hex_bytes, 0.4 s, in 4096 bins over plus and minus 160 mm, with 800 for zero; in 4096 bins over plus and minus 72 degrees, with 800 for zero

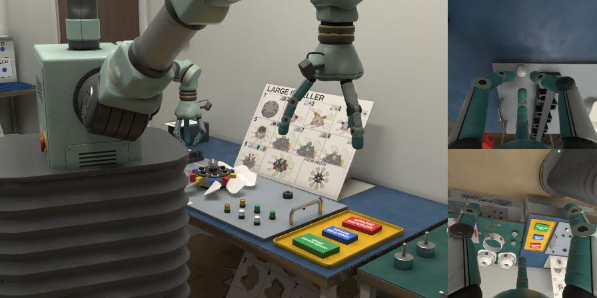R 186 241 985, 0 100 0, -36 0 93, 142, tips 0 -82 147, 71 41 147, -71 41 147. L -120 526 1957, 0 100 0, 95 0 -31, 30, tips 0 23 147, 20 -11 147, -20 -11 146. Base. Camera 584, 0 27 96, 100 0 0

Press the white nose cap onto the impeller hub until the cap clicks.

8008008008008008000008008008008008008008008008007FD80C800800800800CA4800800800800800800800800800800800800
